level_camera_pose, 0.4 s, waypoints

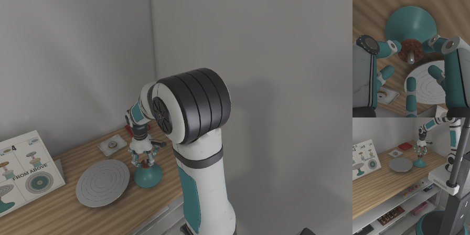R -149 651 488, 0 100 0, -92 0 -39, 60, tips 0 -38 147, 37 -12 147, 22 31 147, -22 31 146, -36 -12 147. Base. Camera 799, 0 64 77, 100 0 0
R463663372500600500408500461060t500500500i500500500m500500500r500500500l500500500 B500500500

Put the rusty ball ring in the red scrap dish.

R463672372501600500408500461060t500501500
